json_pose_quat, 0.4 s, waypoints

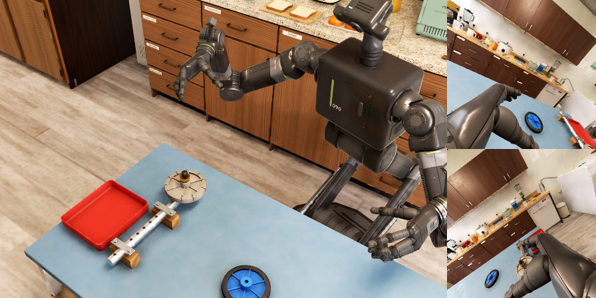R 491 -258 1141, 31 89 -34, 94 -33 -1, 96, tips 15 -12 123, 21 106 124, 4 106 125, -13 107 122, -28 104 102. L 469 371 1072, 55 -76 -35, -83 -55 -9, 96, tips 15 12 123, 21 -106 124, 4 -106 125, -13 -107 122, -28 -104 102. Base. Camera 1165 673 1899, -48 -58 -66, -77 64 0
{"right": {"position": [0.491, -0.258, 1.141], "rotation": [0.338, -0.668, -0.471, -0.467], "gripper": 0.096, "thumb": [0.015, -0.012, 0.123], "index": [0.021, 0.106, 0.124], "middle": [0.004, 0.106, 0.125], "ring": [-0.013, 0.107, 0.122], "little": [-0.028, 0.104, 0.102]}, "left": {"position": [0.469, 0.371, 1.072], "rotation": [0.234, 0.712, -0.411, 0.519], "gripper": 0.096, "thumb": [0.015, 0.012, 0.123], "index": [0.021, -0.106, 0.124], "middle": [0.004, -0.106, 0.125], "ring": [-0.013, -0.107, 0.122], "little": [-0.028, -0.104, 0.102]}, "base": [0.000, 0.000, 0.000]}

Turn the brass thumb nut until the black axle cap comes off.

{"right": {"position": [0.489, -0.258, 1.142], "rotation": [0.337, -0.668, -0.470, -0.467]}, "left": {"position": [0.467, 0.371, 1.073], "rotation": [0.233, 0.712, -0.412, 0.519]}, "base": [0.029, 0.038, 0.083]}
